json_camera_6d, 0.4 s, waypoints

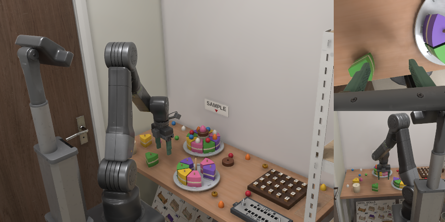R -14 176 1790, 7 91 41, 60 29 -75, 70. Base. Camera 999, -7 -91 -41
{"arm": {"position": [-0.014, 0.176, 1.790], "rotation": [0.799, -0.296, 0.523, 0.597, 0.289, -0.749], "gripper": 0.070}, "base": [0.000, 0.000, 0.000]}

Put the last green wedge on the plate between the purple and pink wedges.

{"arm": {"position": [-0.082, 0.178, 1.833], "rotation": [0.782, -0.303, 0.544, 0.620, 0.289, -0.729], "gripper": 0.070}, "base": [0.000, 0.000, 0.000]}
